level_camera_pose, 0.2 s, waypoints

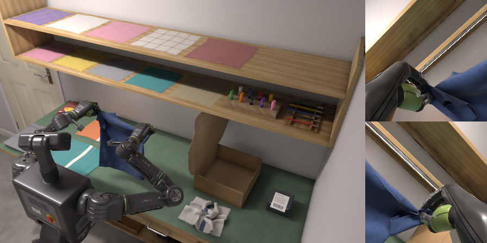R -176 952 1241, 35 68 64, 19 -73 66, 0, tips 16 43 122, 21 57 126, 4 54 124, -13 51 122, -28 53 110. L -454 921 1384, 36 67 65, -43 74 -52, 0, tips 15 -41 123, 21 -56 126, 4 -56 125, -13 -50 121, -28 -53 109. Base. Camera 1384, 0 58 82, 100 0 0
R456738560535568564519427566000t500500500i500500500m500500500r500500500l500500500 L387730596536567565457574448000t500500500i500500500m500500500r500500500l500500500 B500500500

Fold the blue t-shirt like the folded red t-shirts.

R456738560535569564519428567000t501510496i499491497m500498499r500501500 L386730596t501488495i500510496m500504498r500499500
